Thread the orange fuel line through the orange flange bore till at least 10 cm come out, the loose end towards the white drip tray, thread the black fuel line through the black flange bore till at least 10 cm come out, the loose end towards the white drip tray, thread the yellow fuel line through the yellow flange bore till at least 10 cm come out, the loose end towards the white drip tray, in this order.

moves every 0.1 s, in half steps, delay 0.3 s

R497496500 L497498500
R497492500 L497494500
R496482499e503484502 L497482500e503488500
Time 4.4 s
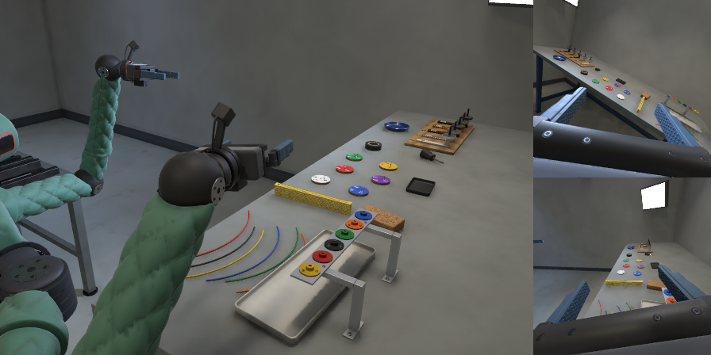C524 R500564435541507591591483461110e430647308 L428567606598507481483485403110e330678638

R497466498e503470502 L497466498e504472498
R497452498e504454501 L497450498e504458498
R496442499e508446503 L496442499e503448500
R496444499e506448502 L497446500e503452500
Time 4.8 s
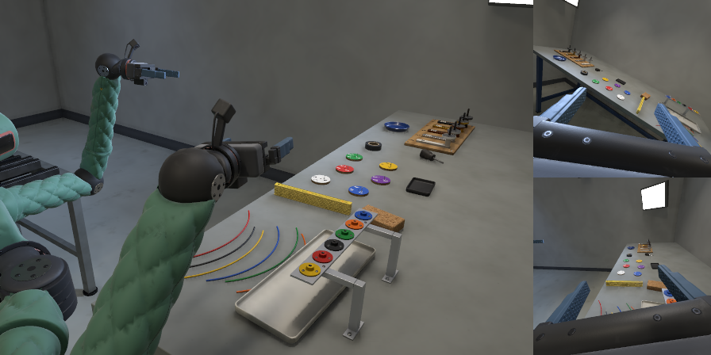C524 R500562435541507591591483461110e430646308 L428565606598507481483485403110e331677638

R497446500e506448502 L497448500e503452500
R497450500e504452501 L496450499e503456500
R497452500e504454501 L496452499e503458500
R497454498e504458501 L496456499e504462498
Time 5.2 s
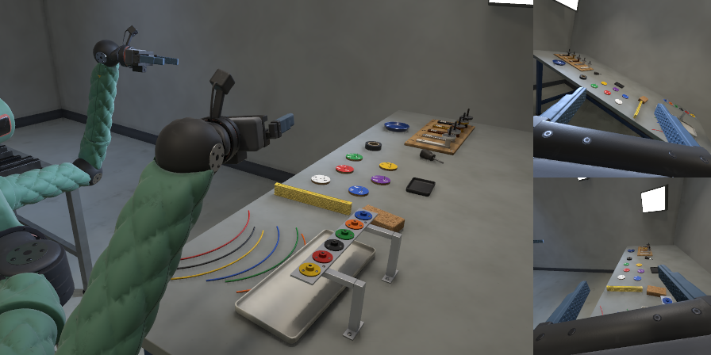C524 R500551435541507591591483461110e431636308 L428554606598507481483485403110e331667638

R498456499e502456501 L497456500e502462497
R497452500e503452502 L496452499e501456498
R496454499e502454501 L496454499e501458498
R496462499e498460499 L496462499e500466497
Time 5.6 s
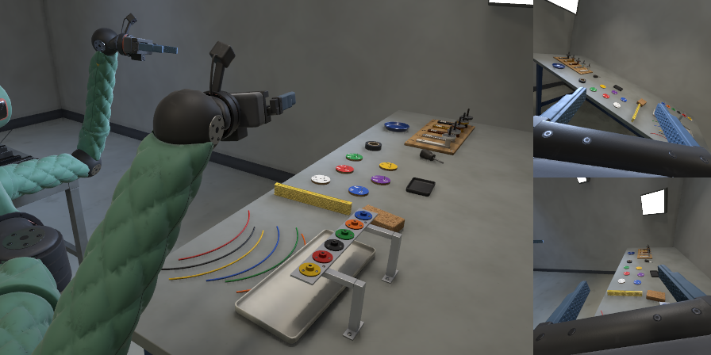C524 R500542435541507591591483461110e431627308 L428545606598507481483485403110e331658638

R496478499e500476500 L498478499
Re500488500
hold
hold
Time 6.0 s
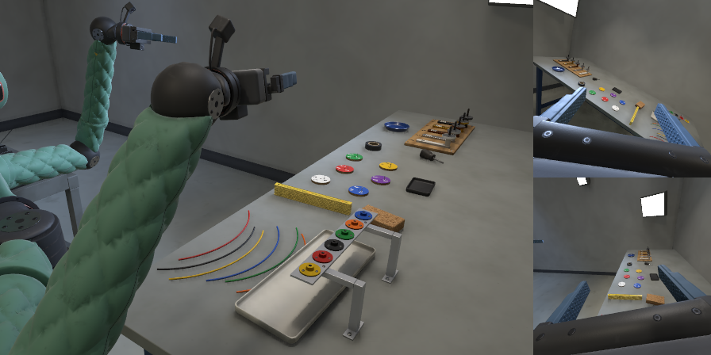C524 R500534435541507591591484461110e430618308 L428537606598507481483485403110e331649638

hold
R497498498500500500489
R495514494495502504500
R495536489487506511471
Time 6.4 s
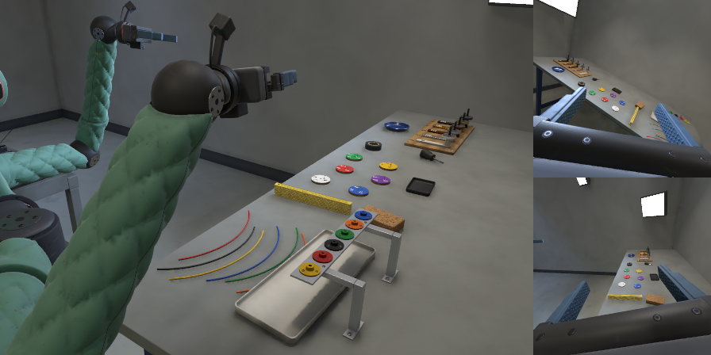C524 R500534435541507591591484461110e430617308 L428537606598507481483485403110e331648638

R496564482480508515500
R493586478476510520477
R495602477475512521500
R495608477472512522484
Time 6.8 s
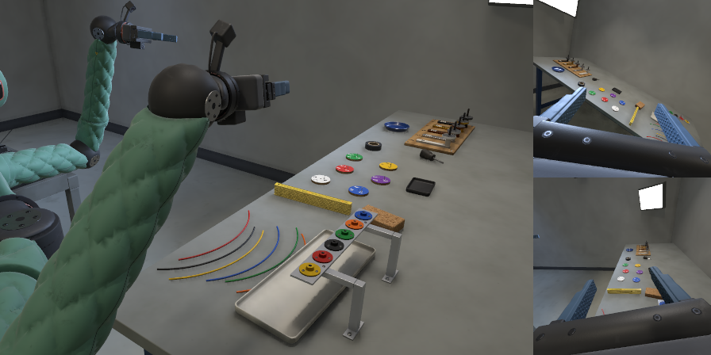C524 R500540433543514589590486459081e426616307 L428537606598507481483485403110e331648638

R495612477472510522500e440480487
R493610478475510521485e444480489 L497498500
R493612478476510520500e453484494
R492614477474510519491e478510497
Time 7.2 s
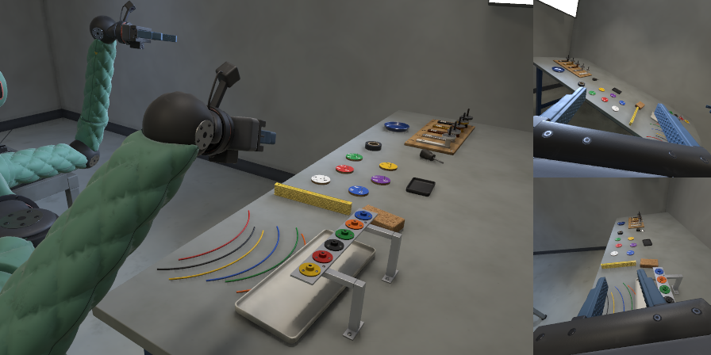C524 R500561429545536581589491455048e412613303 L428537606598507481483485403110e331648638

R493610478474510519500e493512500
R494612481476510520500e504524501
R494610481476510520500e497506500
R493610483476510520500e487480501
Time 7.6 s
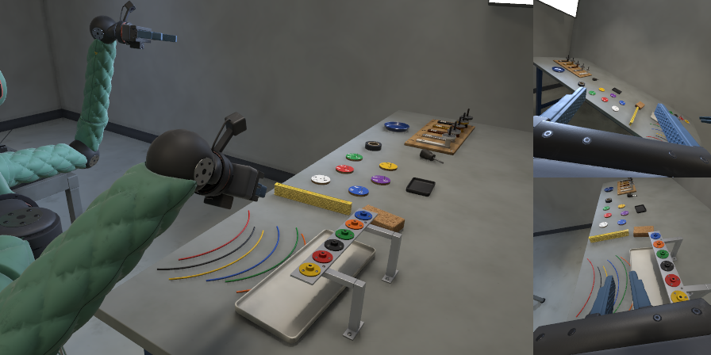C524 R499585424544555571586495450024e402612301 L428537606598507481483485403110e331648637

R492602484476510520500e483456500
R490596486476510520500e492452501
R495574489480508515500
R496550492486506510500
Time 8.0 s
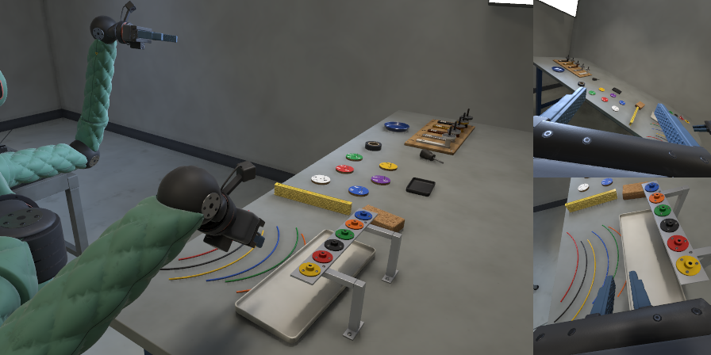C524 R498608421540572558583499444024e399615301 L428537606598507481483485403110e331648637

R495522497
R497504498496502502500
hold
R497496500500500500500
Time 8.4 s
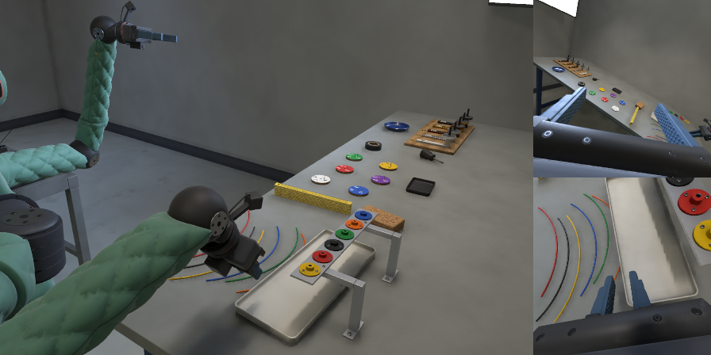C524 R497622419535581547580500440024e397607301 L428537606598507481483485403110e331648637

R497500500
R499518502
R500538503
R498546503
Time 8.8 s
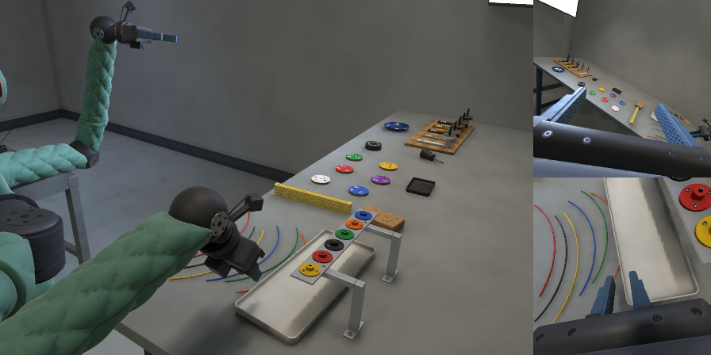C524 R497623419535582546580500440024e397606301 L428537606598507481483485403110e331648638

R497540500500502500500e503510500
R497532500e503506500
R497528500e504502501
R497518500
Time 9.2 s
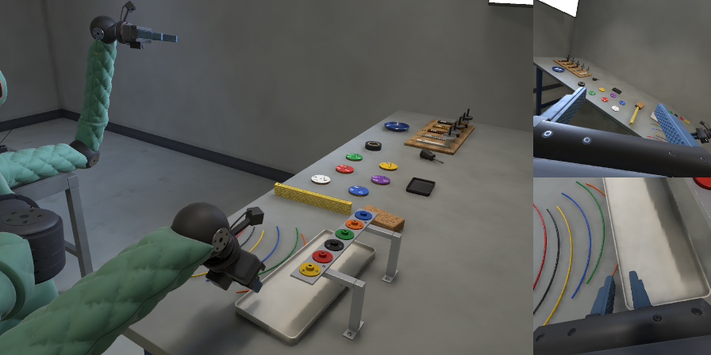C524 R498630419535582546580500440024e396606301 L428537606598507481483485403110e331648638

hold
hold
R498498499500500500476
hold
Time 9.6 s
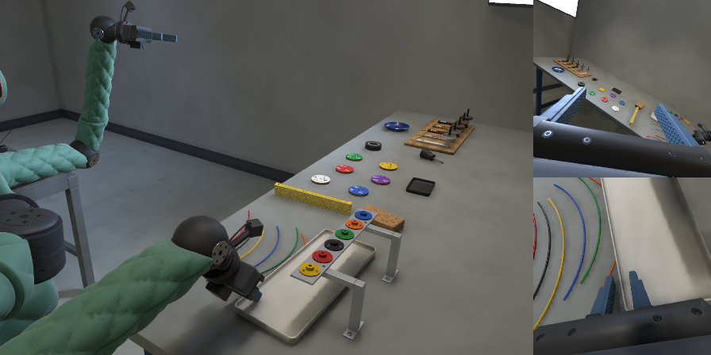C524 R498635420535582546579500439024e395608301 L428537606598507481483485403110e331648637

hold
R497500500
hold
hold
R497482500
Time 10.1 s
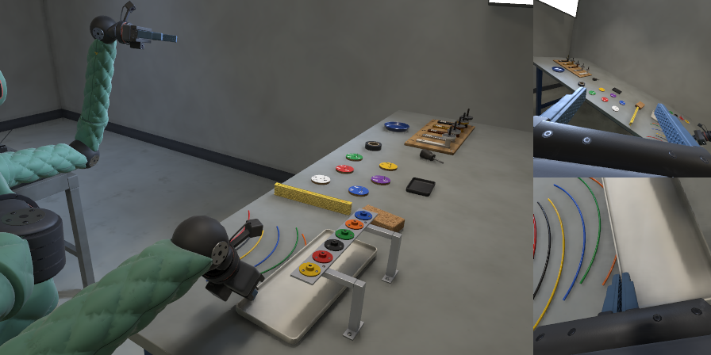C524 R498635419535582546579500439003e395608301 L428537606598507481483485403110e331648637

R501466498
R513462489500498500500
R524470480
R534482473501498498500
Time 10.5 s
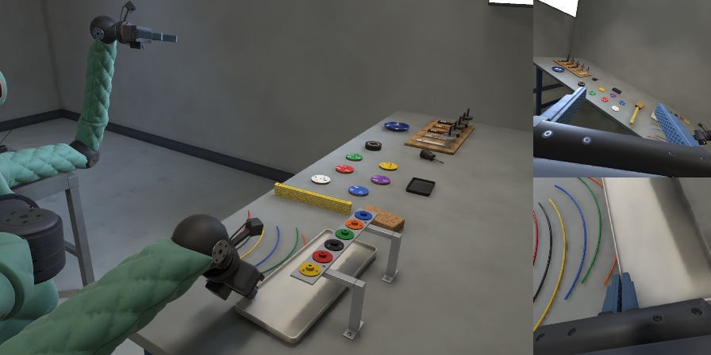C524 R498634419535582545579500439003e395608301 L428537606598507481483485403110e331648637

R535494471502496497500e516514502
R529508476e510516500
R515518486e506514499
R505524493
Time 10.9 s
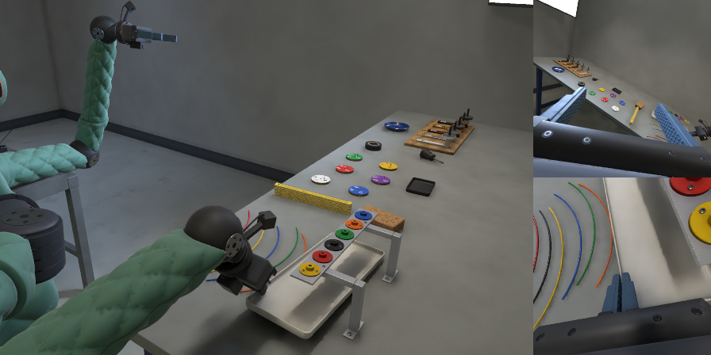C524 R503629415533582546581501441003e398606301 L428537606598507481483485403110e331648638

R498524499
R498516499
R497506498497500500517
R497498498
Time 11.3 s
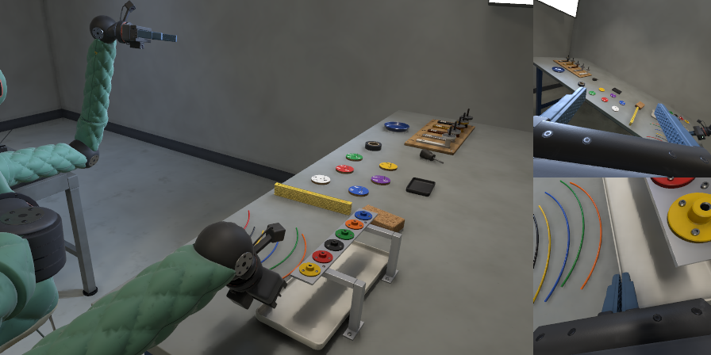C524 R507633413534581548581500442003e398610301 L428537606598507481483485403110e330648637

hold
hold
hold
hold
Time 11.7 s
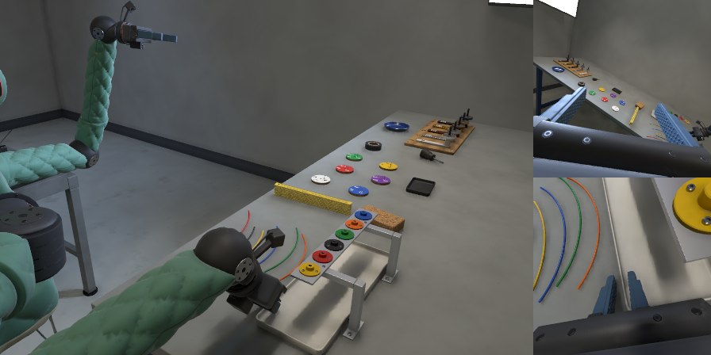C524 R507635413534581547581500442020e397610301 L428537606598507481483485403110e330648637

hold
hold
R496494499
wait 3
R497474500
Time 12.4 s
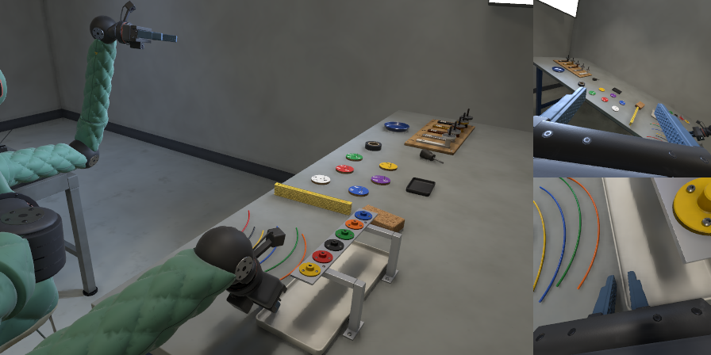C524 R506635413534582547581500442020e398610301 L428537606598507481483485403110e330648637

R497454505500502500497
R486448530501504498500
R480456559505508496495e539482508
R498468585506510495500e573478515
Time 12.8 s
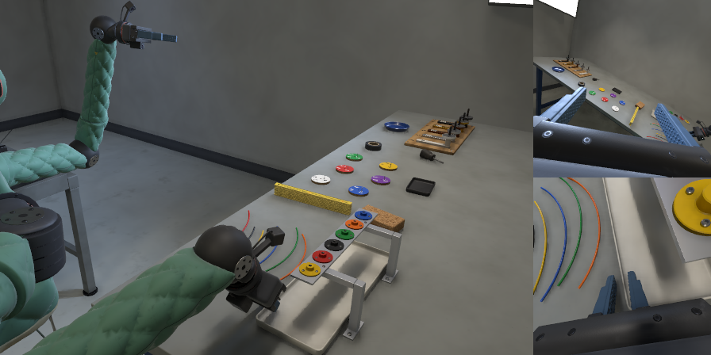C524 R506634413534582547581500442020e398609301 L428537606598507481483485403110e330648637

R528482599506510495500e607474522
R554496597506510495500e628472535
R565506588506510495500e622478535
R560512565505508496500e600490532
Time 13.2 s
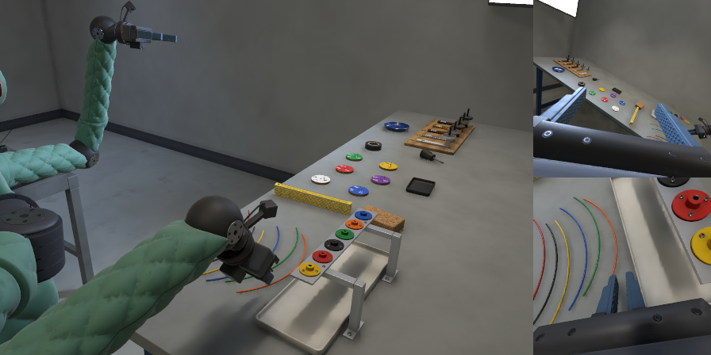C524 R505625423538580547578500438014e405605302 L428537606598507481483485403110e330649637

R547512544504504498500
R527506521
hold
hold
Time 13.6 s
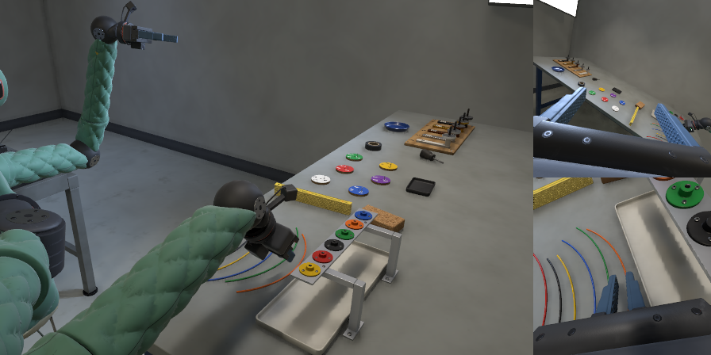C524 R517627440543577547574500433014e427601308 L429537606598507481483485403110e331648638

hold
R501514506501498498500 L498498499
R503530510
R503536510498496499500
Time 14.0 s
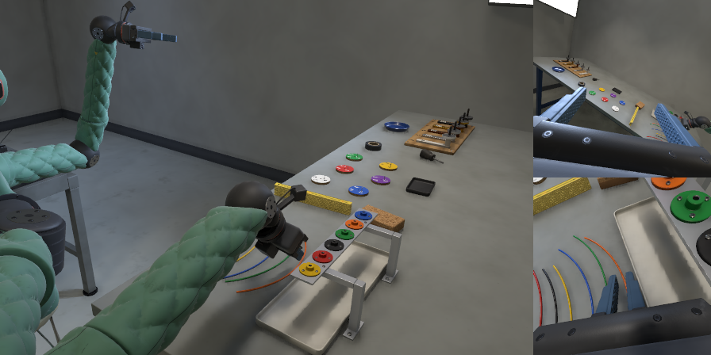C524 R521628443543577547574500432014e432601310 L428537606598507482483485403110e330648638

R502534504
R499524502
R496514499
R496504499
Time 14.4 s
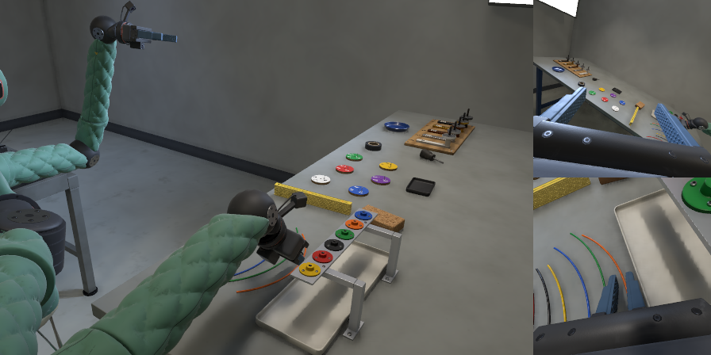C524 R522633445543576548575500433014e433601311 L428537606598507481483485403110e330648638

hold
hold
R498500499500500500486
hold
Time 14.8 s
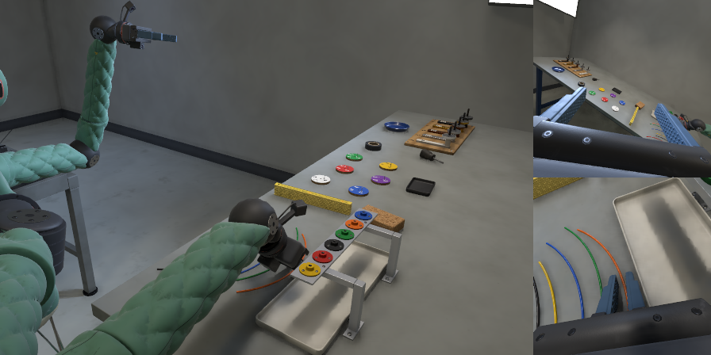C524 R522637445543576548575499434013e433600311 L428537606598507481483485403110e330648638

R498500499
hold
hold
hold
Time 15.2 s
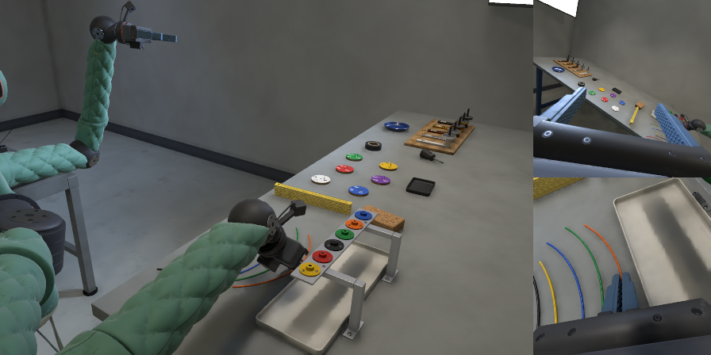C524 R522637445543576548575500434003e433600311 L428537606598507481483485403110e330648638

R493474503499500502500
R487446508e520504507
R471430524e529506511
R456434537
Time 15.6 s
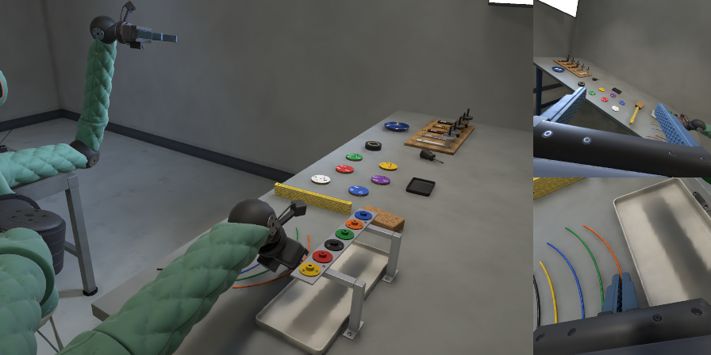C524 R522637445543576549575500434003e433600310 L428537606598507481483485403110e331648638

R448454542
R452474540
R466488527
R486490510
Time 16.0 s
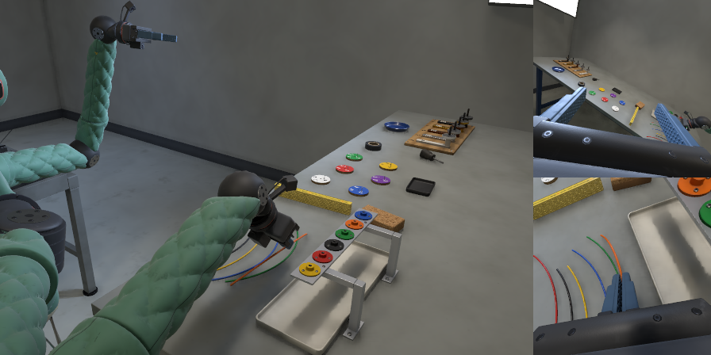C524 R515624450543577548575500434003e436601312 L428537606598507481483485403110e330648638

R496484499
R498476499
R498466499496500499500
R500456500490500500500e539496521
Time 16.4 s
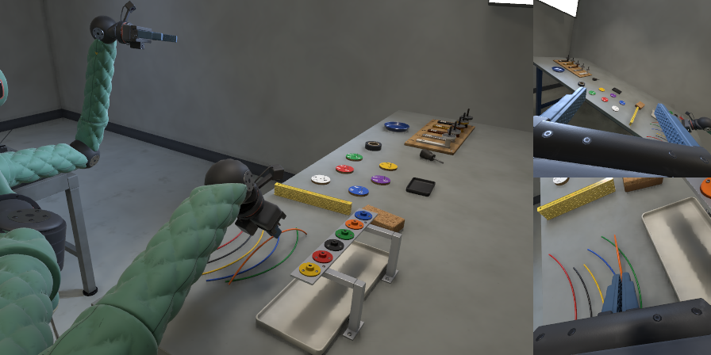C524 R510622455542577548575500434003e440600313 L428537606598507481483485403110e331648638

R505436496484502501500e555494529
R512418494480504500500e571492541
R518404488474504501500e587488554
R525400486470502504500e600494564
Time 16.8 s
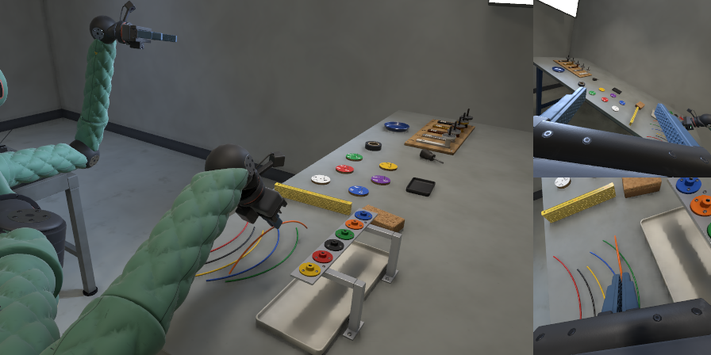C524 R511615455542579545575497434003e443600315 L428537606598507482483485403110e330648638

R533402482468502504500
R535410478468502504500
R528434481473502503500
R519460487482500502500
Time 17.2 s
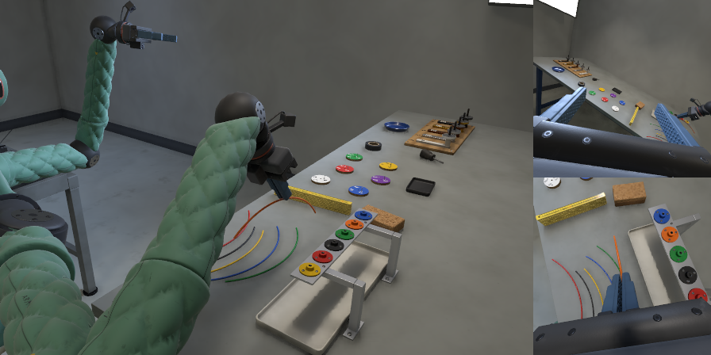C524 R515596452541586529574487434003e458598324 L428537606598507481483485403110e330648638

R513474489487500501500
R509478491490500500500
R510478493492500501500
R510480493490500503500
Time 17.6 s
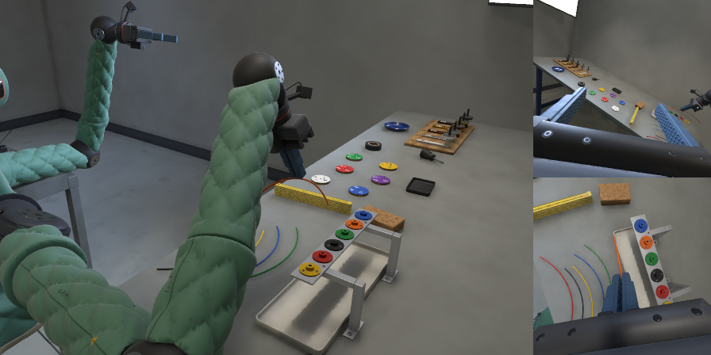C524 R521585449539591514574478437003e474599336 L428537606598507481483485403110e331648638

R511478491490500503500e530502531
R511478491489500502500e511478515
R513476489489500502500e498460506
R514476488489500502500e492452504
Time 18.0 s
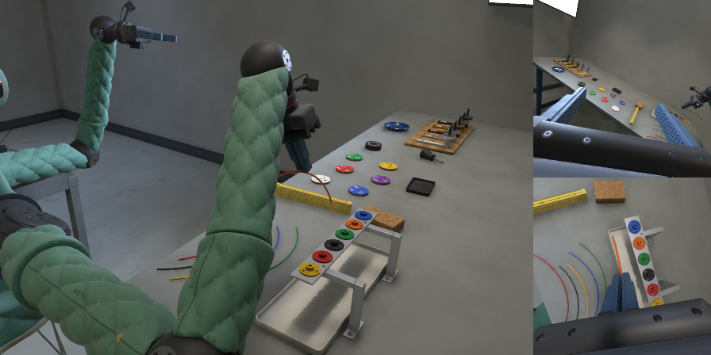C524 R524581448537592508575475438003e480602342 L428537606598507482483485403110e330648638

R518476486486500502500e484440501
R519476487486498502500e478430499
R519476487486498502500e471420499
R526472481481498506500e456388503
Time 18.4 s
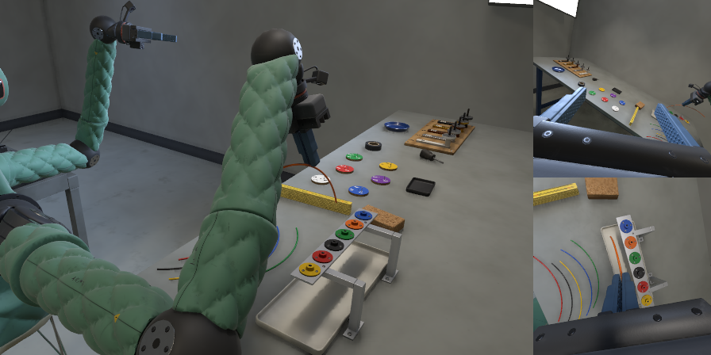C524 R527577446536593502575472440003e480595343 L428537606598507481483485403110e330648638

R536472477475496507500e442360513
R537476475473494507500e444362524
R532488479475494507500e456388530
R523498485482496504500e475424529
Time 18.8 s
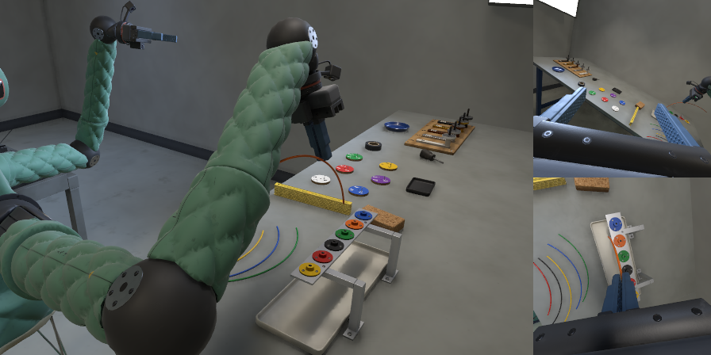C524 R533572442532594489577468445003e473578342 L428537606598507481483485403110e330648638

R516502487488498503500e483446524
R507504490492498501500e489462519
R501502496e490468517
R497498498497500500500e495478514 L494496501
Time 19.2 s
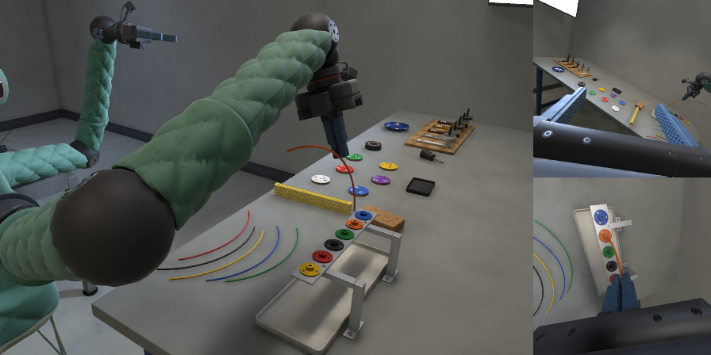C524 R539571438528593475581463453003e463555346 L428537606598507481483485403110e330648638

Re503490512
hold
hold
hold
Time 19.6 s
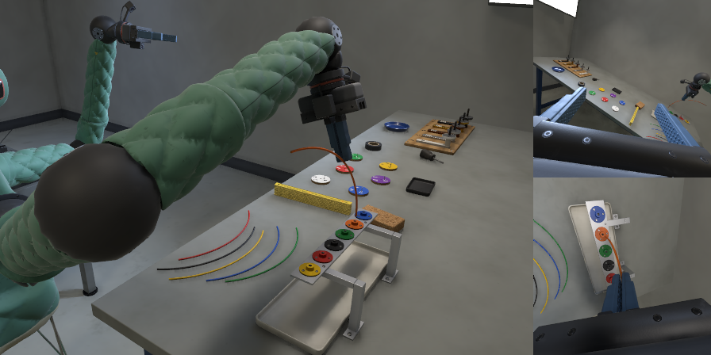C524 R540572437527592472581463455003e459548348 L428537606598507481483485403110e330648638

hold
hold
hold
hold
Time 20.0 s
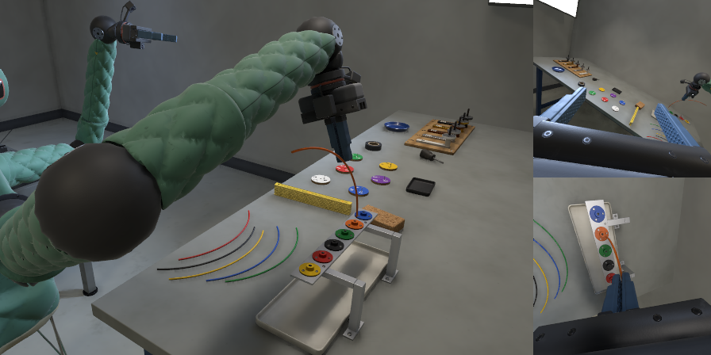C524 R540572437527592472581463455003e459548348 L428537606598507481483485403110e330648638

hold
hold
hold
hold
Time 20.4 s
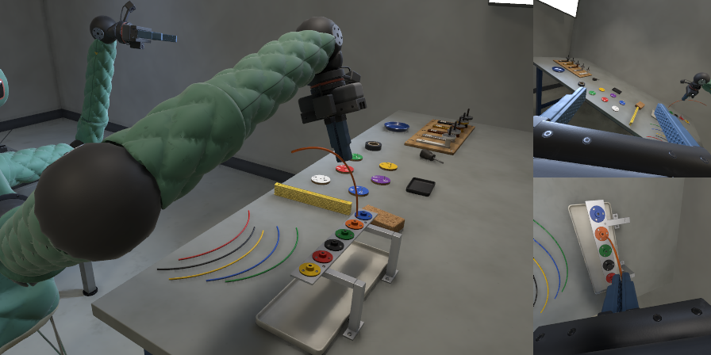C524 R540572437527592472581463455003e459548348 L428537606598507481483485403110e330648638

hold
hold
hold
hold
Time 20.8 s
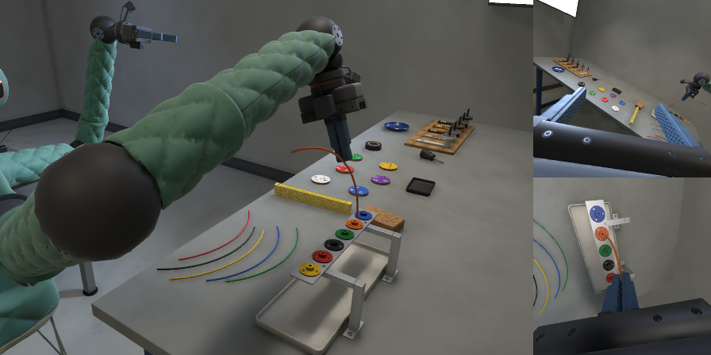C524 R540572437527592472581463455003e459548348 L428537606598507481483485403110e330648638

hold
hold
hold
hold
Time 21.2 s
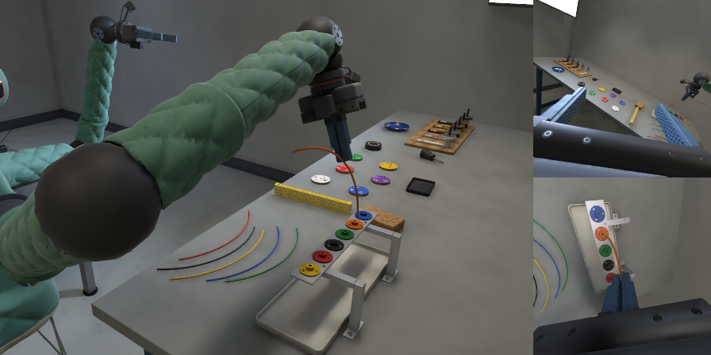C524 R540572437527592472581463455003e459548348 L428537606598507481483485403110e330648638

hold
hold
R496498502e502488511
R495500504e494476515
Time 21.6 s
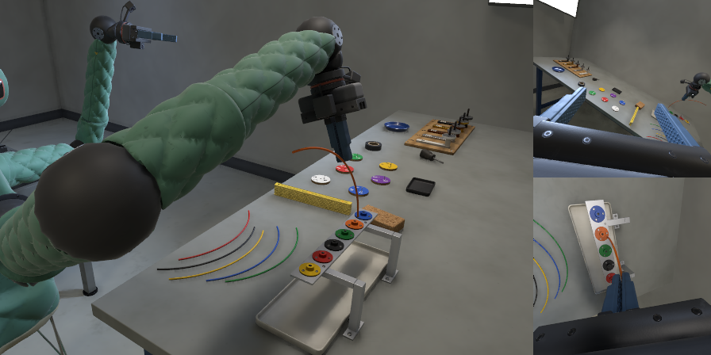C524 R540572437527592472581463455003e459548348 L428537606598507481483485403110e330648638

R494500505e490470517
R494504508e490472517
R494504508e492470519
R496506509e492472519
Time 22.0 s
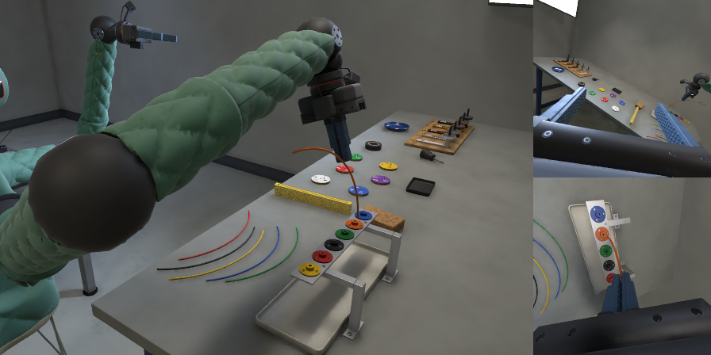C524 R540572438527592472581463455003e458546349 L428537606598507481483485403110e330648638

R495502507e492472519
Re492474519
hold
hold
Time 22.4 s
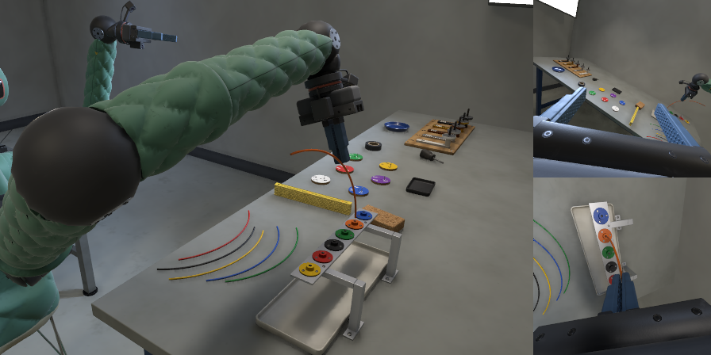C524 R540574440527592472581463455003e454540351 L428537606598507481483485403110e330648638

hold
hold
hold
R496498499
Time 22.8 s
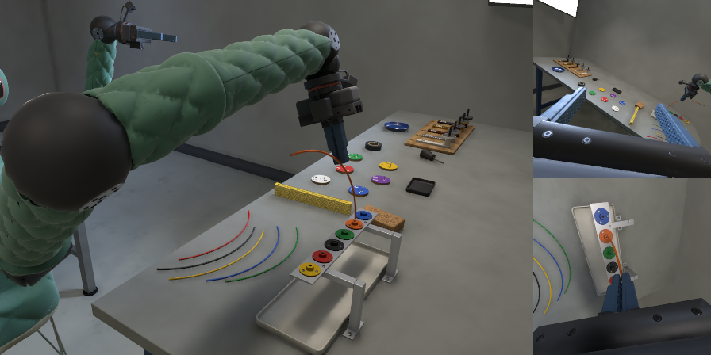C524 R540574440527592472581463455003e452537352 L428537606598507481483485403110e330648638

R496500499
R496502499
R497504500
R497506500
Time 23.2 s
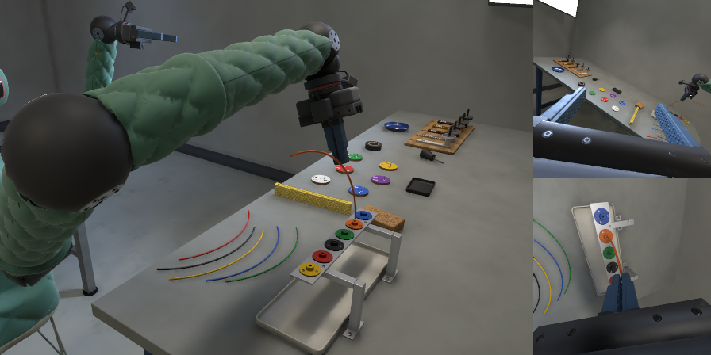C524 R540574440527592472581463455003e452537352 L428537606598507481483485403110e330648638

R498508499
R497510498
R497510498
R496506499
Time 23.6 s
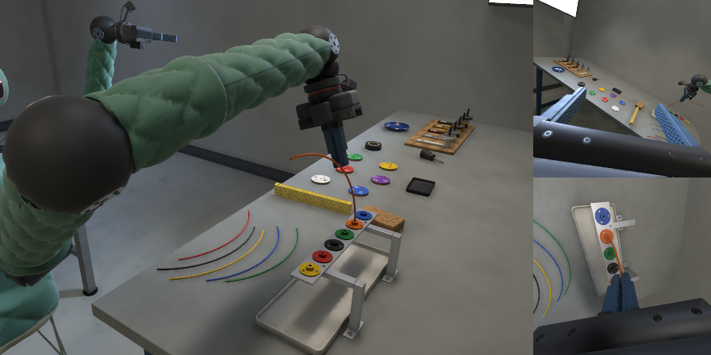C524 R540576440527592472581463455003e452537352 L428537606598507481483485403110e330648638

hold
hold
hold
R499498502497496500500
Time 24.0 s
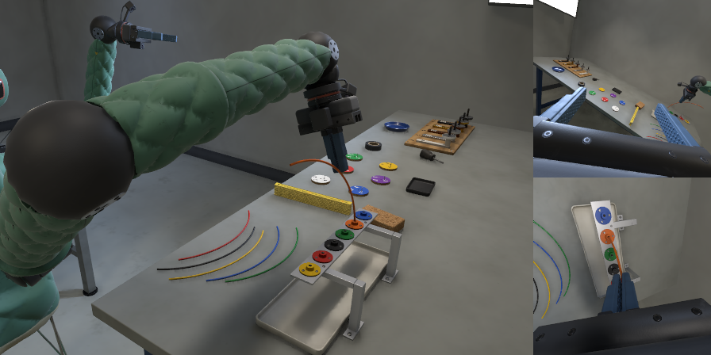C524 R540578440527592472581463455003e452538351 L428537606598507481483485403110e330648638

R502502504493494500500
R504506505487490498500
R505508506482486497500
R509512509477480498500
R510516510474476499500
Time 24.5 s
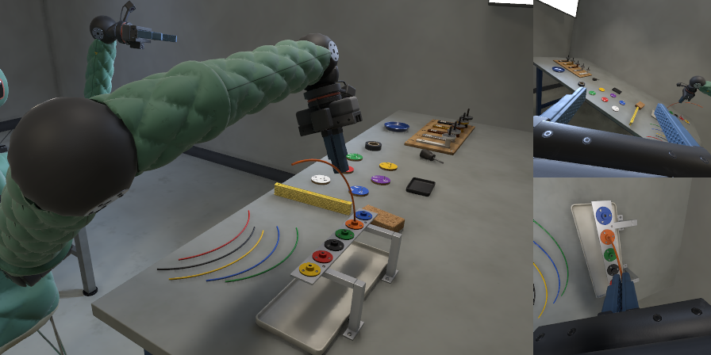C524 R540579440527592471582462458003e453538352 L428537606598507481483485403110e330648638

R513520509471472499500
R511520508470472498500
R509520509472472497500
R509518509474470499500
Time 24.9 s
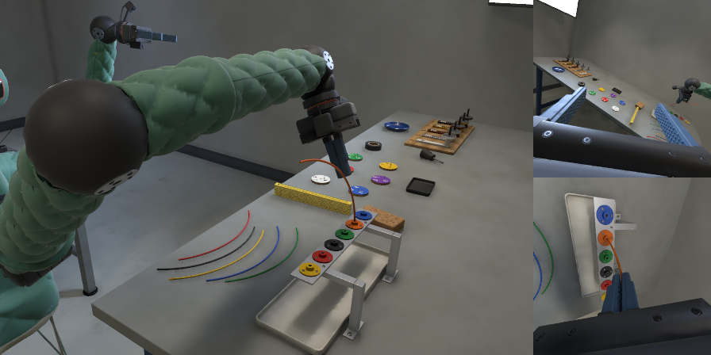C524 R543583442534585460587455478003e455535357 L428537606598507481483485403110e330648638

R507520507474470501500
R507520507474470501500
R507522507474468501500
R505520506476468503500
